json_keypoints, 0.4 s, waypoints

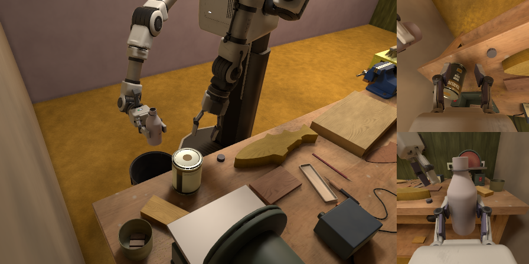R 650 130 889, 26 96 9, 97 -26 0, 48. L 569 270 912, 31 -6 -95, -62 75 -24, 52. Camera 1127 682 1483, -61 -48 -63, -65 76 5
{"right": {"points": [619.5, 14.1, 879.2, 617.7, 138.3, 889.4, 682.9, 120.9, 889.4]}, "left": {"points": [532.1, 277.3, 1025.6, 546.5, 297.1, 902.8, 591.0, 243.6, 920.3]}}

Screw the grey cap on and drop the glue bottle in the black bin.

{"right": {"points": [619.5, 14.1, 879.2, 621.5, 137.3, 889.5, 679.3, 121.8, 889.5]}, "left": {"points": [534.3, 308.4, 1002.7, 512.0, 318.4, 880.3, 576.1, 294.1, 885.9]}}
